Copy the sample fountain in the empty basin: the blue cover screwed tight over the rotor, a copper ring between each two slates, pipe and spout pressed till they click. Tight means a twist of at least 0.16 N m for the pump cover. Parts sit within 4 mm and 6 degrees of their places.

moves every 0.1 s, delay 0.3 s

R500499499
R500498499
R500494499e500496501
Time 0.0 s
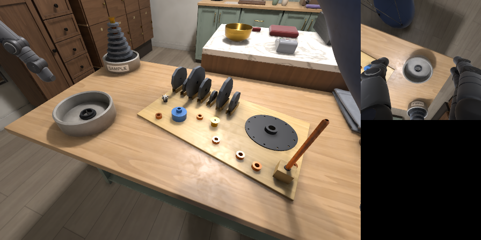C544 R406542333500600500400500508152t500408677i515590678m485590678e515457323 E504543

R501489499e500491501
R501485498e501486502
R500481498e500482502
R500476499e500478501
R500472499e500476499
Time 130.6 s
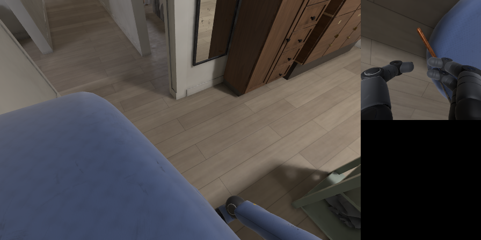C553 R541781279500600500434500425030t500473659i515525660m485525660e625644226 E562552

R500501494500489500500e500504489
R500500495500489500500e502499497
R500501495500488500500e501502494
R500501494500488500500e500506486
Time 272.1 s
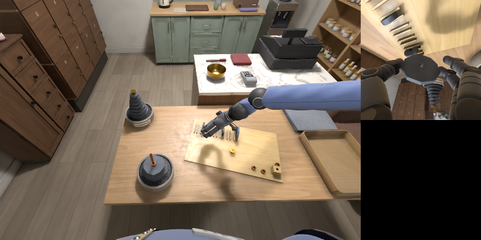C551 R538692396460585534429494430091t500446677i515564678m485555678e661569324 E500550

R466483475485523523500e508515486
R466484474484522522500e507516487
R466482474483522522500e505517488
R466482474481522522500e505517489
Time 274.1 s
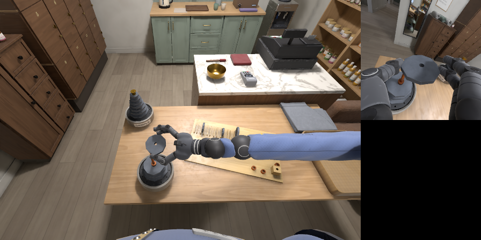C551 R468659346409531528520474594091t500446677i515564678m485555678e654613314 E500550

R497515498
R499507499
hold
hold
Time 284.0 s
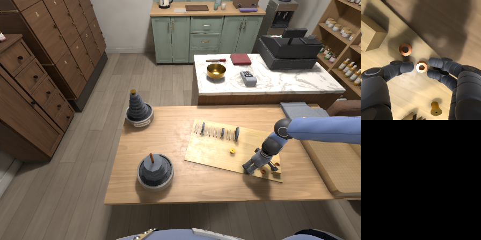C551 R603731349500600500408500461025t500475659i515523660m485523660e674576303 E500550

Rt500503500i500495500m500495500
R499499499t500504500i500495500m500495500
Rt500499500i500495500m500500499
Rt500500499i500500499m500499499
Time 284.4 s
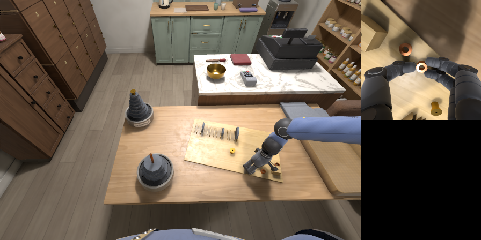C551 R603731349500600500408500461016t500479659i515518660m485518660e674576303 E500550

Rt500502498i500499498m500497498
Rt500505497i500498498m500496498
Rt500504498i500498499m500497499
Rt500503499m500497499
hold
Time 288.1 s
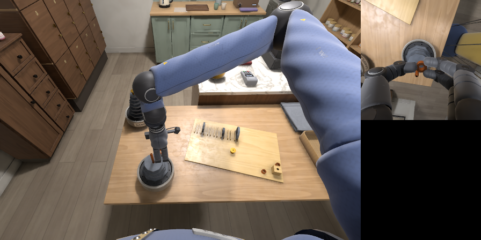C551 R471665342501600500520500402013t500480658i515515660m485516660e562540375 E500550

R496516500
R499510500500500501500
hold
R499500498
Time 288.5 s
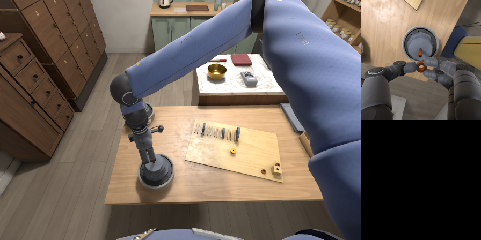C551 R462668342501600500531499405013t500480658i515515660m485516660e553538375 E500550

hold
hold
R500500500
R503501501
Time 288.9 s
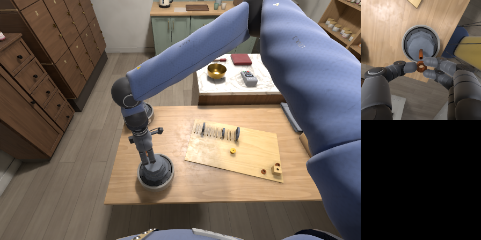C551 R461670342500600500530500405013t500480658i515515660m485516660e552539375 E500550

R504501501
R504500501
R504500501
R504501501
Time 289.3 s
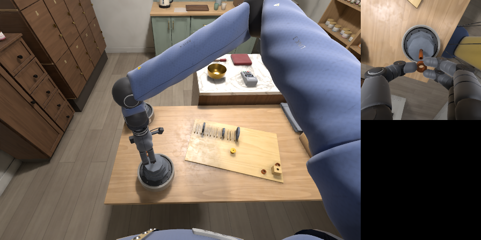C551 R462671342500600500530500405013t500480658i515515660m485516660e554540375 E500550

R503501501
R502502501
R501503500
R499504499
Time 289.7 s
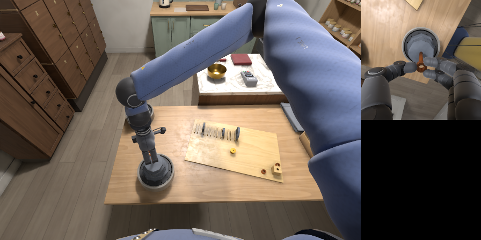C551 R464671343500600500530500405013t500480658i515515660m485516660e556540375 E500550

R498504499
R499505499
R499505499
R499504499
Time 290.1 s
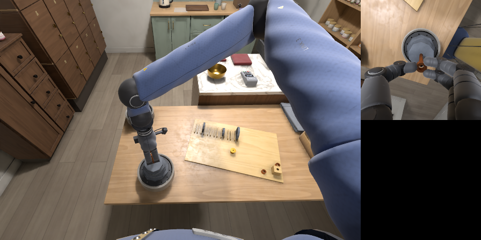C551 R465673343500600500530500405013t500480658i515515660m485516660e556542375 E500550

R499503499
hold
hold
R499500498
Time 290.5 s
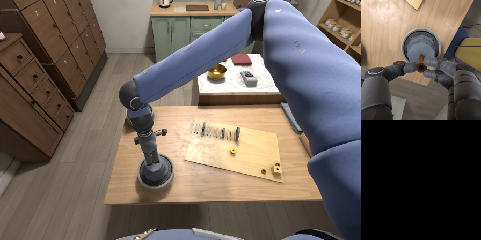C551 R465675344500600500530500405013t500480658i515515660m485516660e556543375 E500550

R499506499
R499513499
R499521499
R499526499e497519502
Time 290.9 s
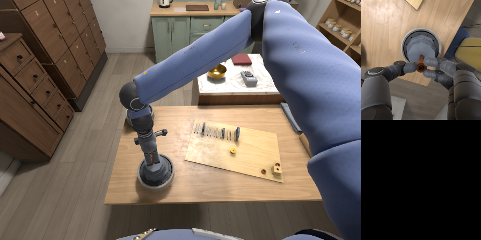C551 R465677344500600500530500405013t500480658i515515660m485516660e555544375 E500550

R499528499
R499525499
R499519499
R499511499
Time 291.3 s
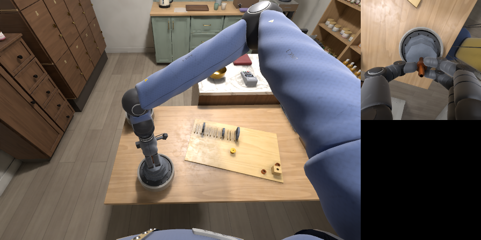C551 R464687343501600500530500405013t500480658i515515660m485516660e554552376 E500550

R500505499
hold
R499499499
hold
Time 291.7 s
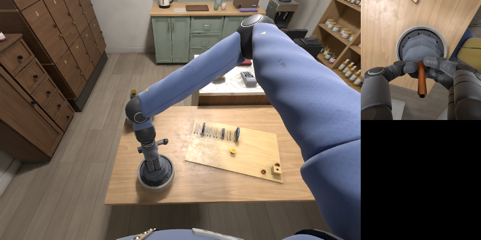C551 R465695343500600500530500405013t500480658i515515660m485516660e553558376 E500550

Rt500502500i500497499m500496498
R499498499t500501500i500499499m500499499
R499497499t500499500i500501500m500501500
R499497499t500498500i500502500m500502500
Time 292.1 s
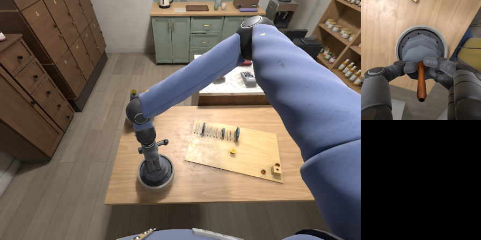C551 R465695344500600500530500405013t500480658i515515660m485516660e554558376 E500550

R499496499t500497500i500504500m500503500
R499490499t500496500i500505500m500505500
R499481498t500489500i500514500m500513500
R499469498t500485504i500520506m500519506
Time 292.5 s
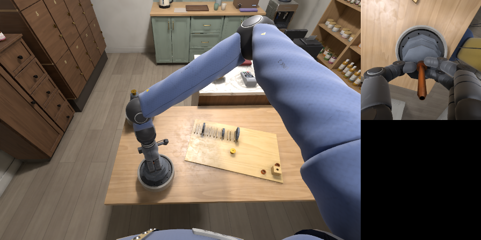C551 R465694344500600500530500405017t500478659i515517660m485518660e554557376 E500550

R499459499t500482514i500521516m500520516e504468499
R499448499t500475517i500526517m500525516
R502444501t500479512i500518510m500517509
R518460508501502501500t500487505i500514504m500514504
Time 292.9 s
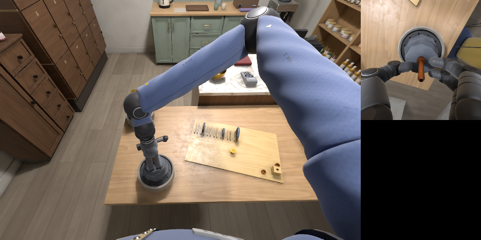C551 R465682343500600500530500405051t500463664i515536667m485536667e555548375 E500550

R538484516502503501500
R551502522503504502500e561498494
R556509525503505502500t500499500e565503491
R557512524503505503500e569507487
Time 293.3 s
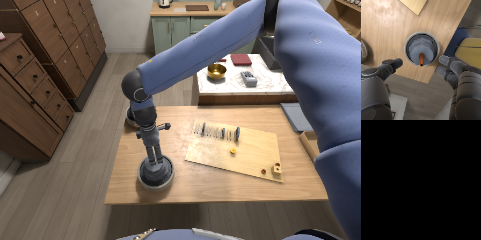C551 R473666347499600502528503404092t500442677i515556678m485556678e568536374 E500550

R554513523504505503500
R554512522504504502500t500499500
R555512523504504502500
R555511524504505503500e568510472
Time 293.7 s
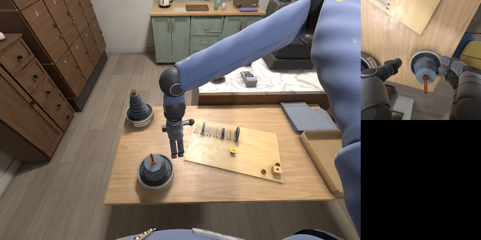C551 R499671358494600508520509402094t500441677i515558678m485558678e595537369 E500550

R555512524504505503500e567510468
R555512524504505503500e564510465
R556513523504505503500e563513461
R555511523504505503500e561513458
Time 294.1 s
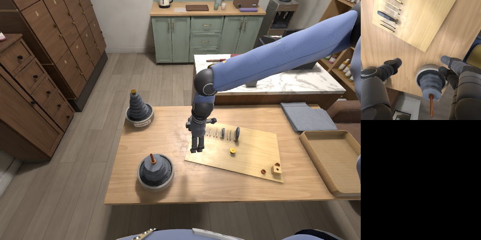C551 R519676368491599513514514402094t500441677i515558678m485558678e622541357 E500550

R555512523504505503500e555515458
R555512524504505503500e551511456
R555513523504504504500e546511457
R555511524504504504500
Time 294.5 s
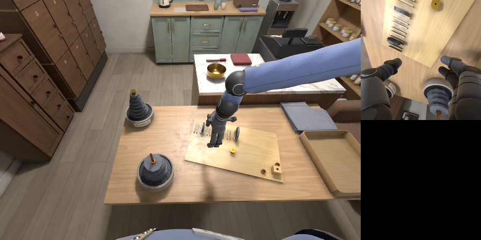C551 R543682378488598518506519402094t500441677i515558678m485558678e646547341 E500550

R555510524503505504500
R555513523503505504500
R553512523504504503500e527511464
R549514521504504503500e522509471
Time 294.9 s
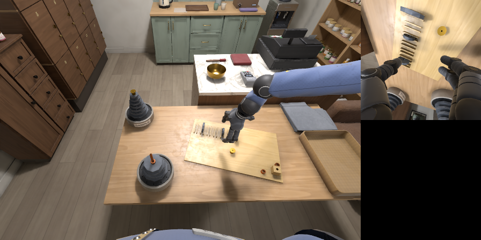C551 R566688389484596523499523403094t500441677i515558678m485558678e663550323 E500550

R542517518503504503500e515510478
R526523512e506514491
R511525507
R502522502
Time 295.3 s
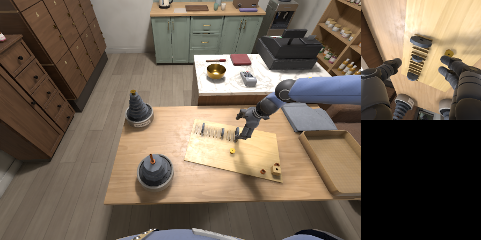C551 R587695398481594528492527404094t500441677i515558678m485558678e671555312 E500550

R499514501e500516499
R499506499e502510497
R499501498501501500500
R499498499
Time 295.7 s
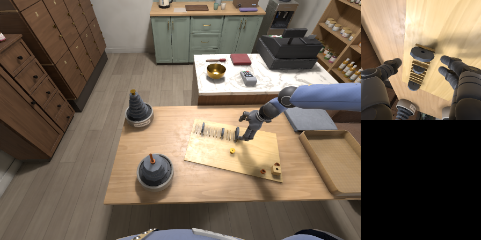C551 R590704400481594528492527404094t500441677i515558678m485558678e671560312 E500550

hold
hold
hold
R499504500
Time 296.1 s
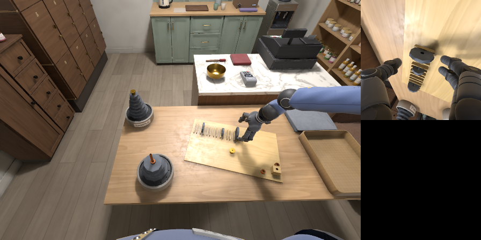C551 R590705400481594529491528404094t500441677i515558678m485558678e671561312 E500550

R499510500
R499517502
R500521503
R500522503
R501519504
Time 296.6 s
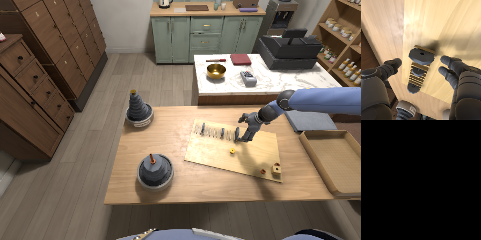C551 R590708401481594529491528404094t500441677i515558678m485558678e670563313 E500550

R500514503
R499508502e496505505
R499503500e498501503
R500500499
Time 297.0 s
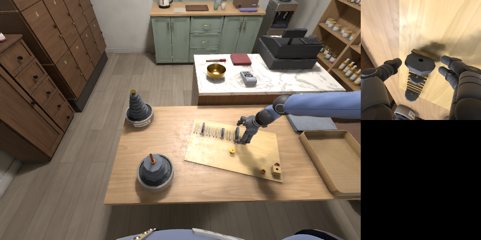C551 R591717402481594529491528404094t500441677i515558678m485558678e667568316 E500550

hold
hold
Rt500513500m500489500
Rt500515500m500488500
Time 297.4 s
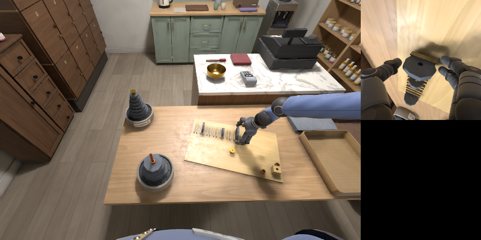C551 R591719403481594529491528404094t500441677i515558678m485558678e667568317 E500550

Rm500488500
Rt500510499m500490500
Rt500514498m500490500
Rt500517498
Rt500518497
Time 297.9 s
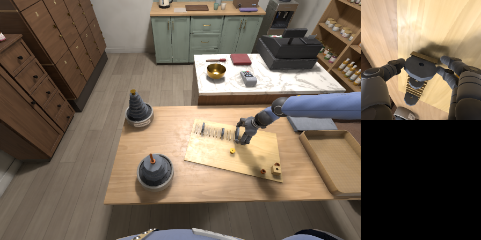C551 R591719403481594529491528404080t500451677i515558678m485549679e667568317 E500550

Rt500518497
Rt500517497
hold
hold
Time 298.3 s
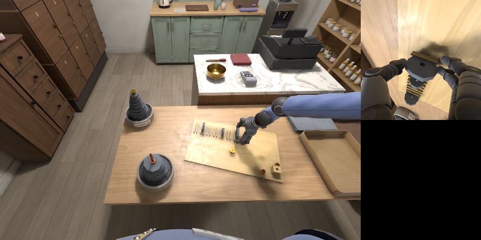C551 R591719403481594529491528404077t500456677i515558678m485553679e667568317 E500550

R499492498
R498483497500500501500
R491473495499505504500
R482469489498512508500
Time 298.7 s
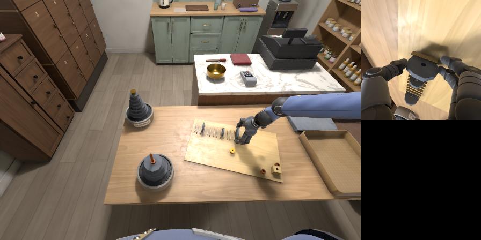C551 R591718403481594529491528404076t500458677i515558678m485555679e667568316 E500550

R469472484496519513500e509499487
R462477479494524518500e508505486
R456480477492527520500e507509487
R457480477491527521500e507510486
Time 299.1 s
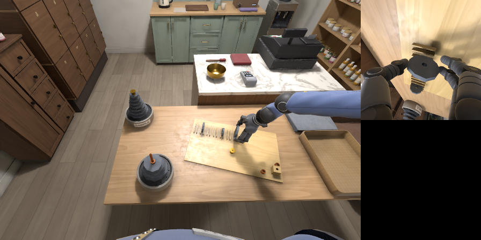C551 R584707399475592531473524407075t500459676i515558678m485556679e671565311 E500550

R456480478489526521500e506511488
R457480477488526522500e506509488
R457480477488525521500e505510489
R456480476487525521500e504511490
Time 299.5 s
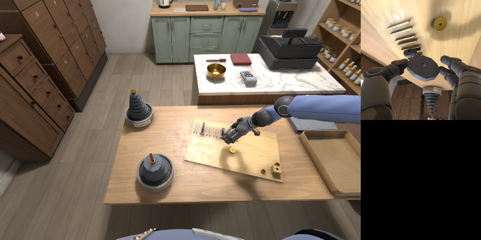C551 R566699390462587531435499424075t500459676i515558678m485556679e674568306 E500550

R456481476485524522500e503510492
R456481477484523522500
R456480477483522522500
R456480477483521521500
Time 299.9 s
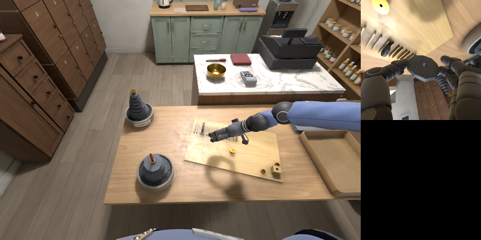C551 R547691381448579532417464457075t500459676i515558678m485556679e675572303 E500550

R457481476482520521500
R456481476480520522500e498514499
R456480477479519522500e496514501
R457480477479518521500e495516501
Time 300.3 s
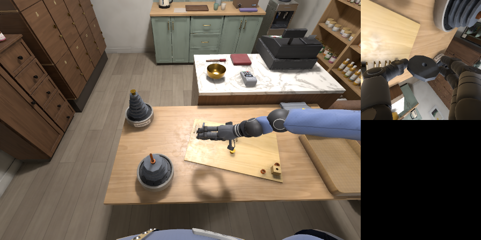C551 R529683372436570532425434496075t500459676i515558678m485556679e674578302 E500550

R456481476478518521500e494518502
R457482477477517521500
R456481477476515521500
R456481477476514521500
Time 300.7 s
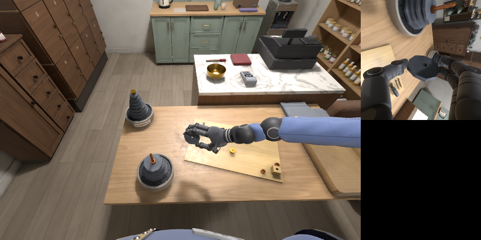C551 R510675363425559531453420538075t500459676i515558678m485556679e672585305 E500550

R456481476475513520500e487524507
R456481477474512520500e486524508
R456481477474511520500e484526508
R457482476474510520500e482530506
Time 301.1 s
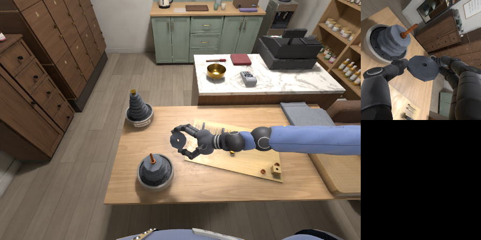C551 R492667354416546530488432572075t500459676i515558678m485556679e666595308 E500550

R460485478475508518500e482530505
R464490481477507516500e482529504
R472504485483505512500
R482517490489503508500
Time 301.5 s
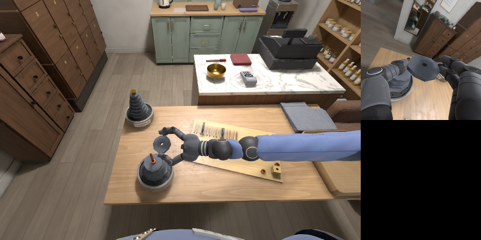C551 R474659345410533527515465592075t500459676i515558678m485556679e658607313 E500550

R491520494495501504500
R497515497499500502500
R499508499
hold
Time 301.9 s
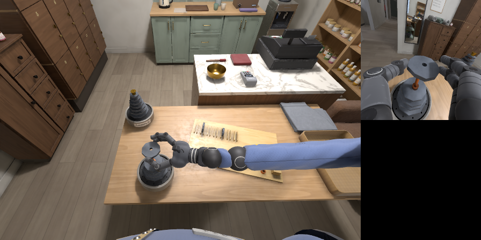C551 R466664340407526526523485596075t500459676i515558678m485556679e652618313 E500550

hold
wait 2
R498501499
R498503499
R497504499
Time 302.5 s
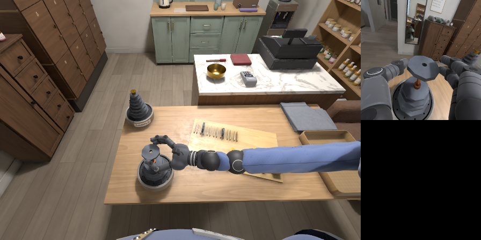C551 R465666341407526527523485596075t500459676i515558678m485556679e652620312 E500550

R498504499
R498504499
R499504499
R499503499
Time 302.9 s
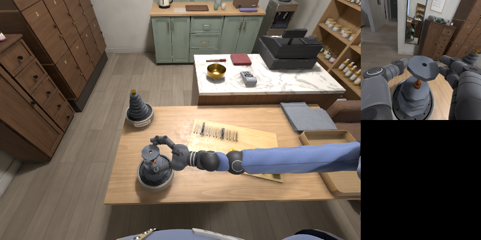C551 R465668341407526526523485596075t500459676i515558678m485556679e651621312 E500550

R499503499
R499504498e501498501
R499504498e501498501
R499504499
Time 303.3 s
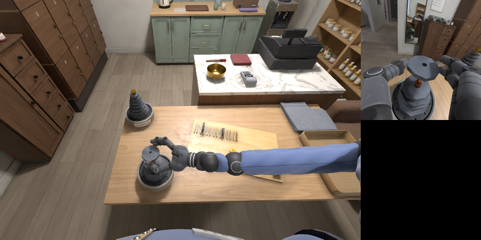C551 R465670341407526526523485596075t500459676i515558678m485556679e651622311 E500550

hold
R499500499
hold
hold
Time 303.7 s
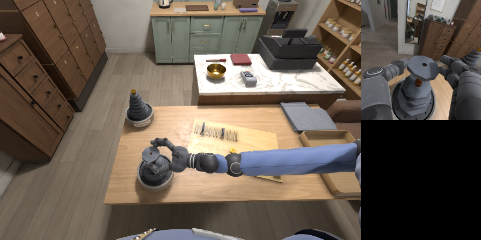C551 R465672340407526526523485596075t500459676i515558678m485556679e650622311 E500550

R499505499
R499511499
R499518499
R499523499
R499524499
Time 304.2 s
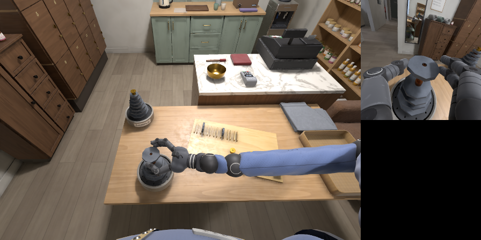C551 R465674341407526526523485596075t500459676i515558678m485556679e650623311 E500550

R499520499e497506498
R499515499
R499509499
R499504498
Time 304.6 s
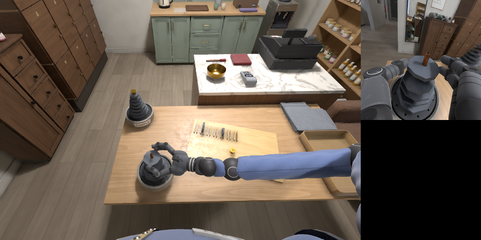C551 R465683341407525526523485596075t500459676i515558678m485556679e648627309 E500550

hold
hold
R499499499t500488500m500510500
Rt500485500m500513499
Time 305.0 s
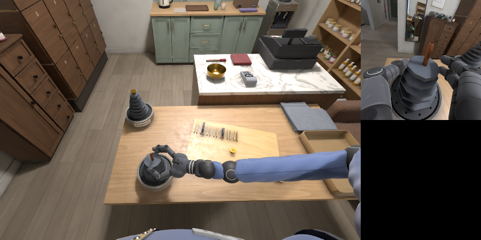C551 R465687341407525527523485596075t500459676i515558678m485556679e647628309 E500550

Rt500483500m500513499
Rt500491500
Rt500501500m500500499
Rt500506500m500497500
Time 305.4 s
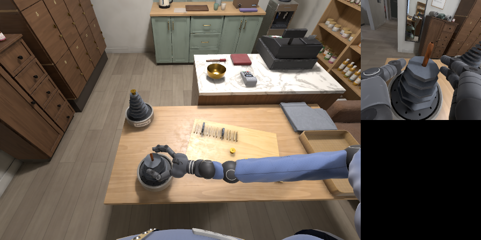C551 R465687341407525527523485596093t500446677i515558678m485567679e647628309 E500550

Rm500496500
Rt500504500
hold
hold
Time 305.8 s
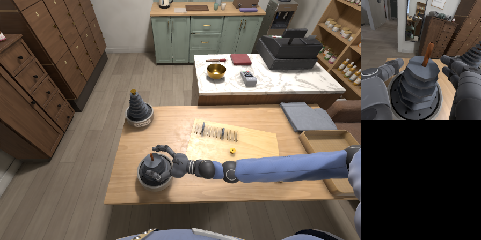C551 R465687341407526527523485596091t500448677i515558678m485566678e647628309 E500550

hold
R499491499t500503499i500496500m500497500
R500480499t500509491i500488499m500489500
R505468499500500498500t500511486e513479504
R514464500501499495500t500512484i500488493m500489500e520468504
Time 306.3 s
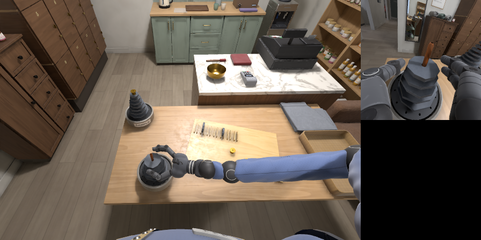C551 R465686341407525527523485596088t500450676i515557678m485565678e647628309 E500550

R533477501503498490500t500510490i500487485m500489499e531457496
R551497501504497486500i500488484m500489495e538452487
R561510501505496483500i500490489m500488489e539451482
R562516501504495482500t500501499i500490495m500487483e535454480
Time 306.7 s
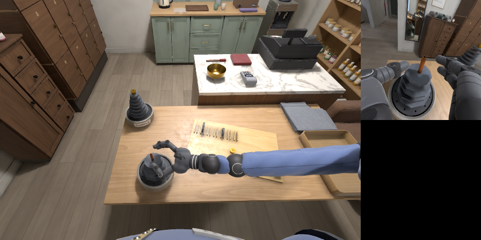C551 R472675341409532526521481596058t500465660i515540671m485551678e655617310 E500550

R561517502504494482500i500496499m500489487e530456480
R561519502504494481500t500501500i500495500m500489493e528459479
R561519502503494481500t500502501m500491498e524462480
R561518502503493482500t500503500m500495499e520466480
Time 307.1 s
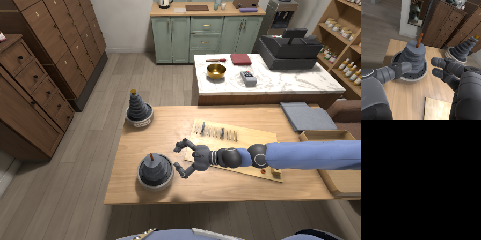C551 R501682341419554523508470595040t500468658i515528660m485533661e669598302 E500550

R561518502503493482500t500499502m500499499e518468481
R561518501502493482500t500500499i500497499m500496499
R561518502501492481500t500503500i500499500m500499500
R560518502501492481500m500499500
